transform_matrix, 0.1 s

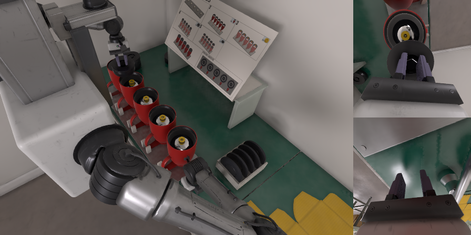R 280 -240 801, 0 0 -100, 99 -15 0, 36. L 330 393 1036, -10 -25 -96, -94 35 1, 25. Base. Camera 19 -471 1691, 38 50 -78, 80 -59 0
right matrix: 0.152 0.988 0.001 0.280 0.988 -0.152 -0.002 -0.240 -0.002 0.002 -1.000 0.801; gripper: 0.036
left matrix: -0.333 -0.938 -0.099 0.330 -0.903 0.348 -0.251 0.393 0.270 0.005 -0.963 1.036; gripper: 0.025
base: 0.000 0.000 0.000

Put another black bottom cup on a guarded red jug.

right matrix: 0.152 0.988 0.002 0.280 0.988 -0.152 -0.001 -0.240 -0.001 0.002 -1.000 0.801
left matrix: -0.223 -0.972 -0.068 0.338 -0.930 0.233 -0.285 0.358 0.293 -0.001 -0.956 1.032; gripper: 0.000
